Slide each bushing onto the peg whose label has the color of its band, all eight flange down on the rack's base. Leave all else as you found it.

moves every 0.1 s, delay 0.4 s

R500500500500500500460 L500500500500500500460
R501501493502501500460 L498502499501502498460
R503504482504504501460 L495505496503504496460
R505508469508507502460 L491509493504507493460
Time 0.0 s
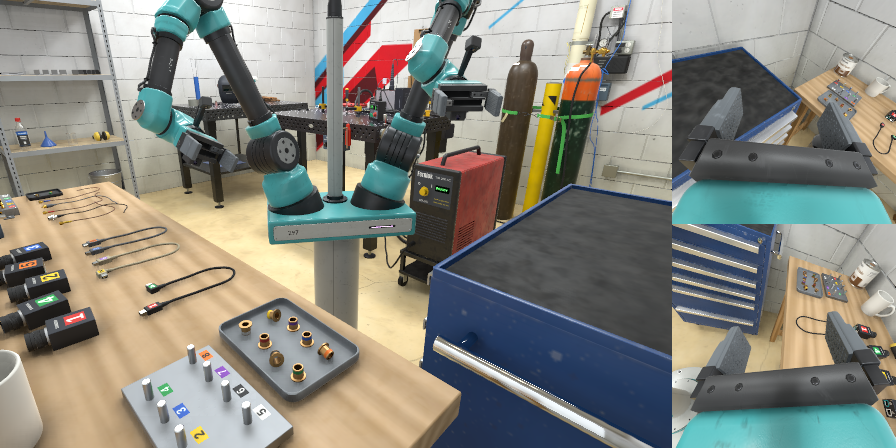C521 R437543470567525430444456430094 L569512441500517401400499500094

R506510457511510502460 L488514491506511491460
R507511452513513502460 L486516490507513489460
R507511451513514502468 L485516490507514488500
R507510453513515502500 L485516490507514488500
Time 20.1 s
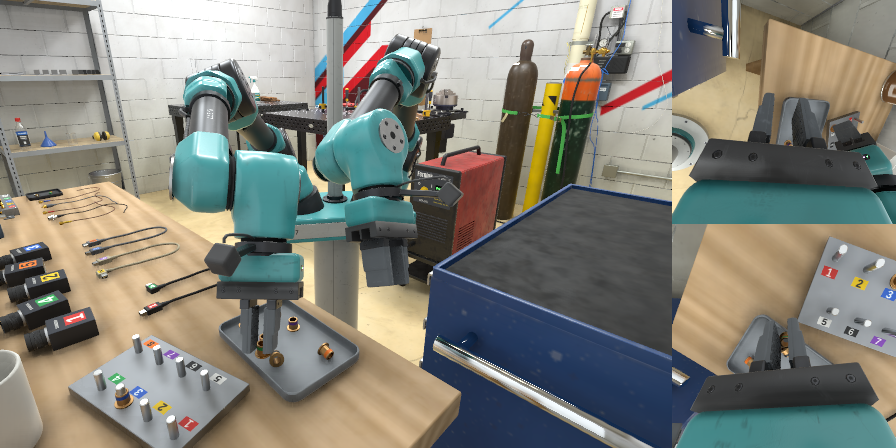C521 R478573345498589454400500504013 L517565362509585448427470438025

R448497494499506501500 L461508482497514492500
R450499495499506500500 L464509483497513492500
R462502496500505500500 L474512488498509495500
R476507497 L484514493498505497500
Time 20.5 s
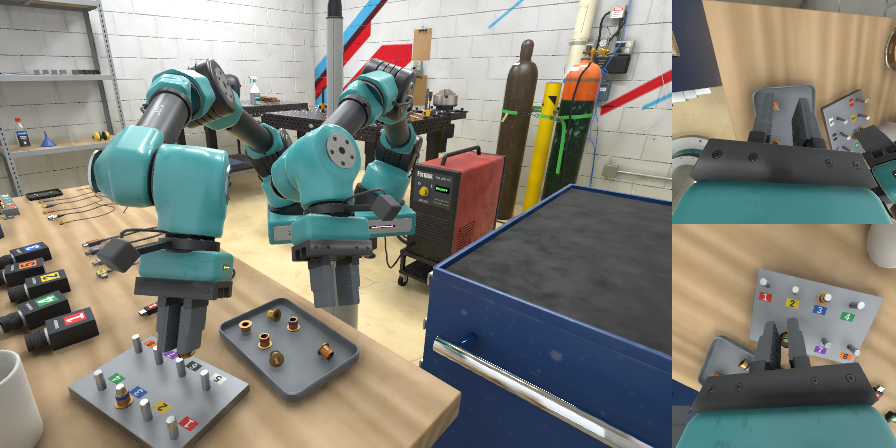C521 R455572342494589454401500514013 L500568355508582443413479457025

R489508498 L493512497
R496507500 L497509499
R500504500
R500503500 L500502500
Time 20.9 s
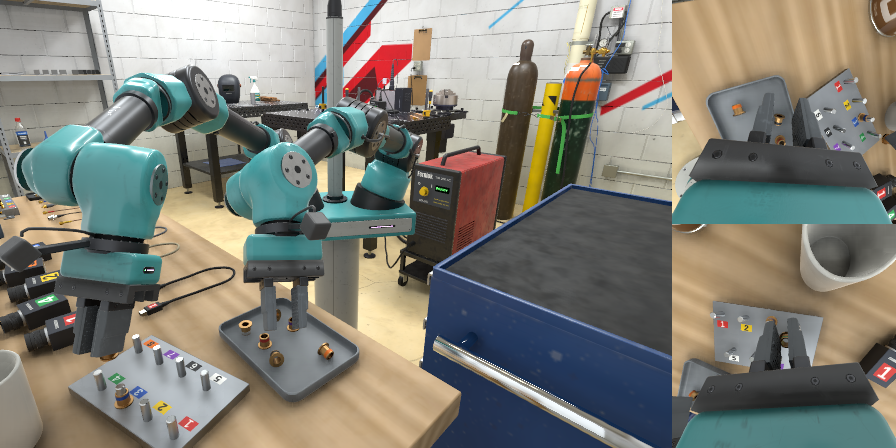C521 R437572340490588454402500522013 L487572349506579439405486472025

hold
hold
R500500500
hold
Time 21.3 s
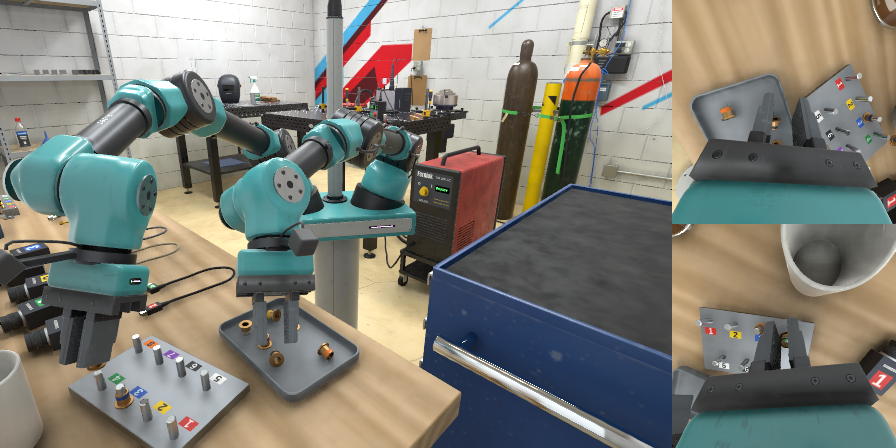C521 R435575339490588454402500522013 L485575348506578438405486473025

hold
R499502500 L501505503501500500500
R499504500500500499500 L503509507
R500504500 L502511506
R500504500 L499510502
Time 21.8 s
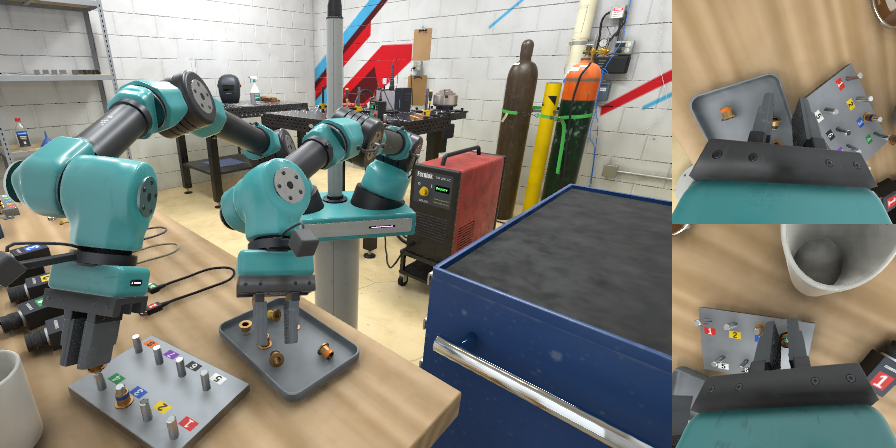C521 R435575339490588454402500522013 L485576348506578438405486473025

R500505500 L498512500
R500506500 L499511500
R500508500 L499509500
R500509500 L499506499500500500475
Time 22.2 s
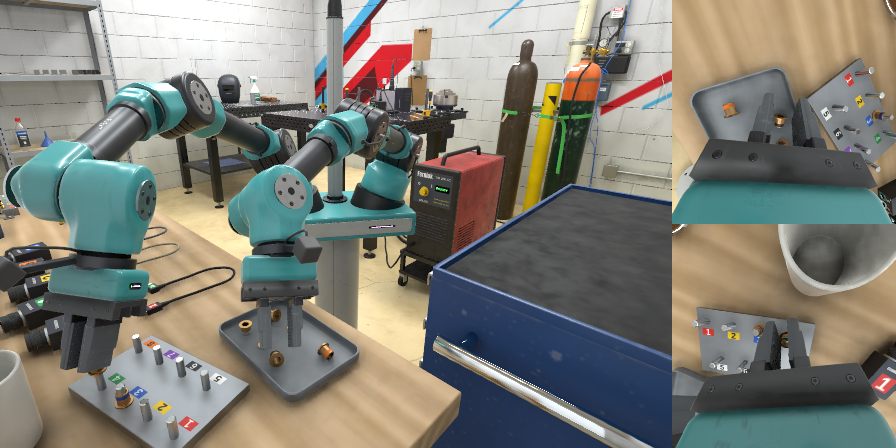C521 R435577339491588454402501522013 L486580350506579439405487473025

R500509500
R500509500 L500502500
R500507500
R500505500
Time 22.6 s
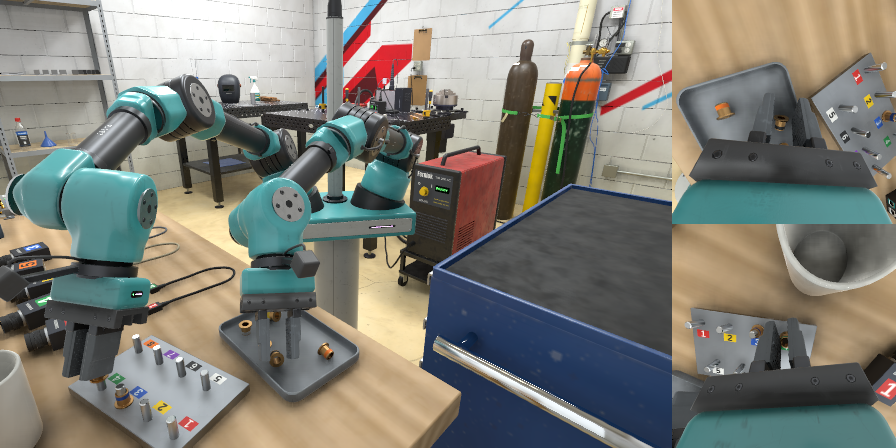C521 R435580339491588454402501522013 L485583350506579439405487473020

hold
R500501500
hold
hold
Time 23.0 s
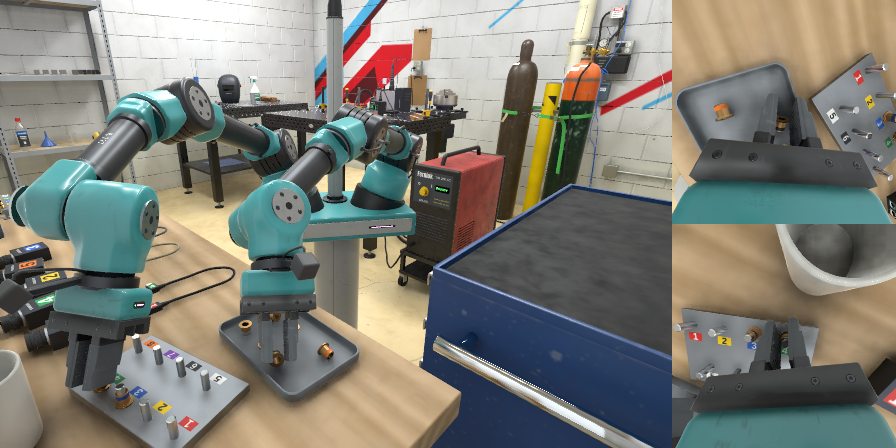C521 R435583339491588454402501522013 L485584350506579439405487473019

R500501500500500500512
hold
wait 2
R500494501 L500496501
R500484502499500501500 L500486502500500501500
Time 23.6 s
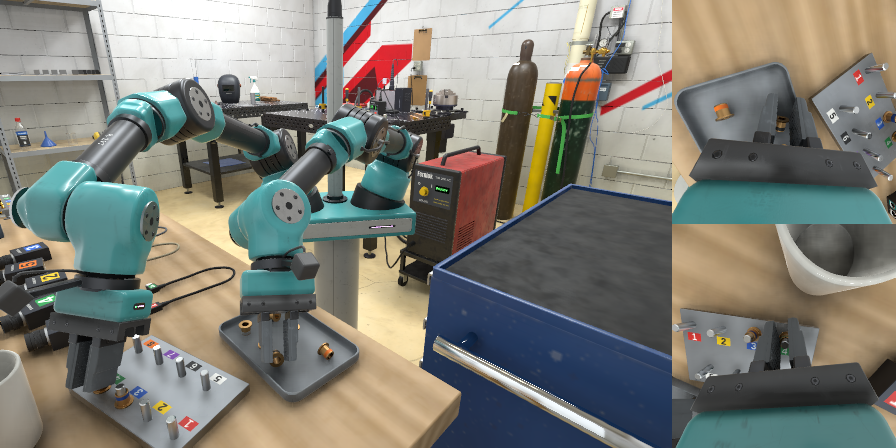C521 R435583339491589454402501522022 L485584350506579439405487473019

R500477505499500505500 L502479504502501504500
R498476509498501511500 L503478507505502510500
R497477514497500516500 L505481512508502514500
R496480520497499518500 L507483516509502516500
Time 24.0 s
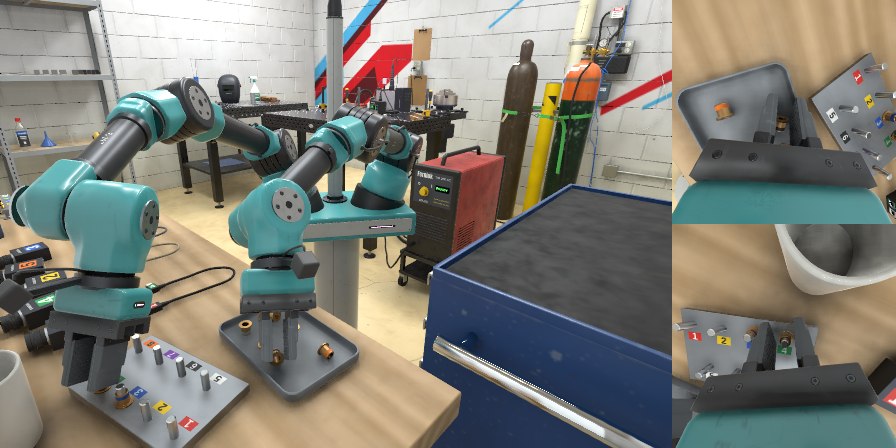C521 R435580340490588454402500522025 L485581350506579439405486473019

R496483524497498519500 L509487519509503517500
R497485526497497518500 L511489520508503516500
R498488526497495518500 L510491521508503516500
R500488526496494517500 L507491523509503516500
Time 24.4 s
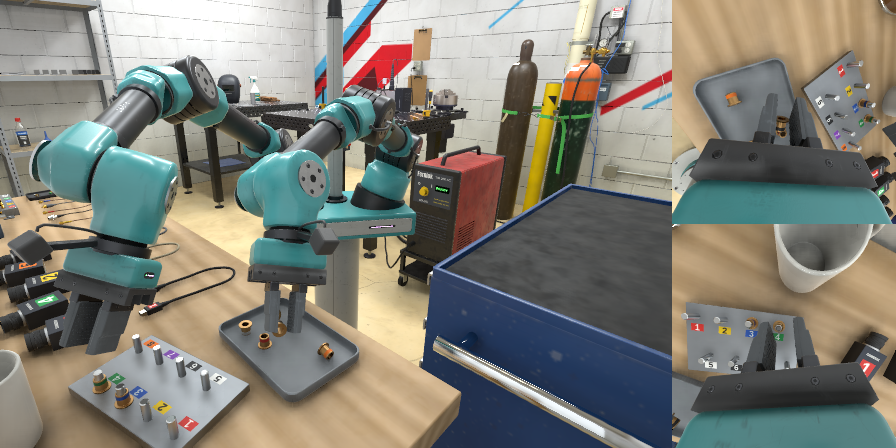C521 R434571346472582450404481522025 L487573355489584447408471474019

R504488526496492516500 L501490523509503516500
R507488525495491515500 L493489522509503516500
R510489523494489514500 L485488519509503517500
R513490521494488513500 L480489515509503517500
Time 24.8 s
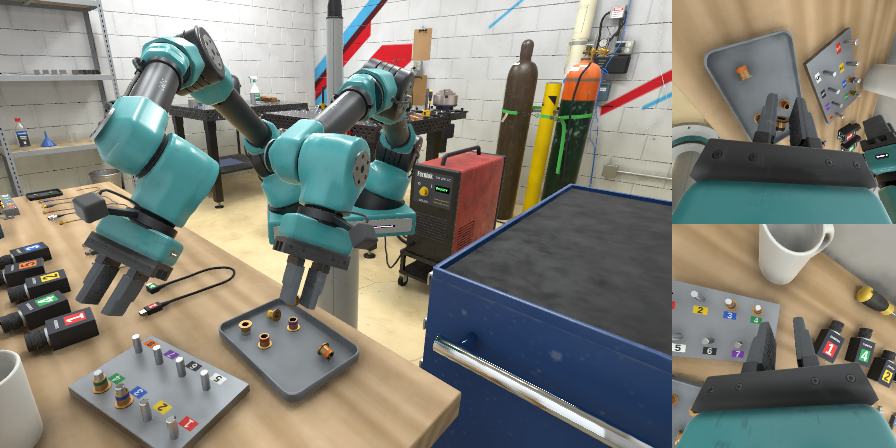C521 R432565357456569443411458517025 L491569364466584457416453473019

R516492519495487512500 L477491512509503516500
R518493518494486510500 L475492510508503516500
R519492517494485509500 L475493508508503516500
R520493516494484508500 L475493506508503516500
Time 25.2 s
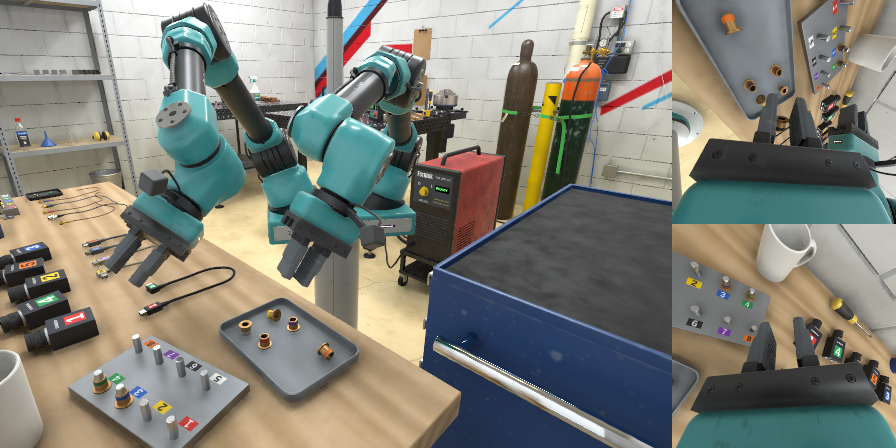C521 R436560367454554430420441508025 L485564372445578470429437469019

R521494514494484506500 L480495504507502513500
R522495514495484505500 L486496503504501509500
R523494514495483505500 L492499502503501505500
R523495513495482504500 L497500500
